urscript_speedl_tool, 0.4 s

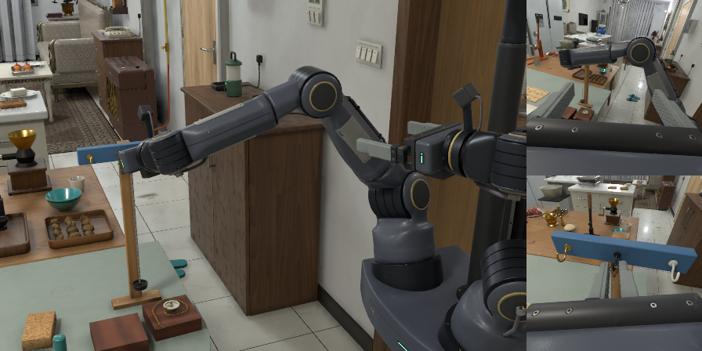R -295 435 1294, -53 31 79, 81 -11 58, 13. L 203 282 945, -61 7 79, 79 -6 62, 110. Camera 832, 0 35 94, 100 0 0

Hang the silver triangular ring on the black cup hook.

speedl(in_tool([-0.005, -0.002, 0.007, -0.23, 0.55, 0.09]), a=5) # right
rq_move(255) # right
speedl(in_tool([0.000, 0.000, 0.000, 0.00, 0.00, 0.00]), a=5) # left
rq_move(0) # left
